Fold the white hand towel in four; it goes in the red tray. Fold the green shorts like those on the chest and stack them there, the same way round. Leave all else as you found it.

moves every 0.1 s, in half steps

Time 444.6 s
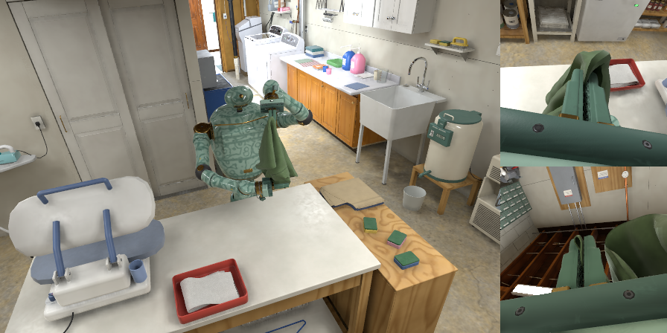C531 R526721579600492497503500600004e414725625 L511646588497547412400500503004e558670663

R490500499 L511500506
R478500497 L527504510
R464500495500498502500e468490495 L544510514500502500500
R454500494499496504500 L556516516500504498500
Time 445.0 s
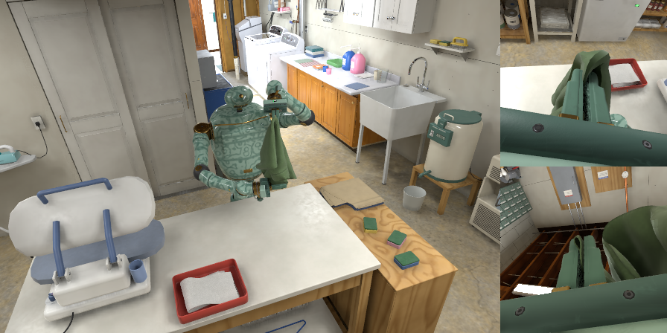C531 R522722578600492497503500600004e410725625 L516647590497546411400500504004e562672665

R452498493499496504500 L560522517500506498500
R452500495499496506500 L558524516
R452502495501496508500 L556528516500504500500
R450502497501496510500 L552532516502506500500
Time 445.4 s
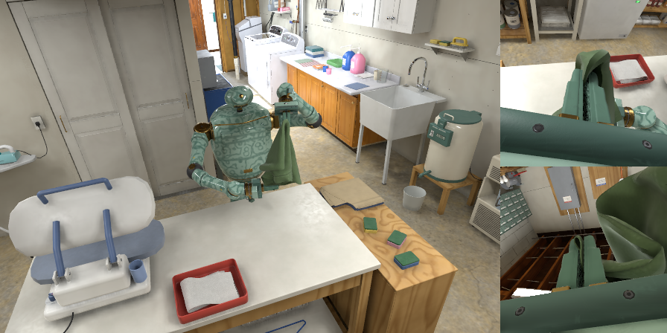C531 R512722577600497500500500600004e402722624 L529653593494546412400500507004e573680669

R450500497499496510500 L551536513502508500500
R450500499500494512500 L549540513500508500500
R451498501500494514500 L542546514500508500500e537556525
R451498503499496518500 L538550514500508500500
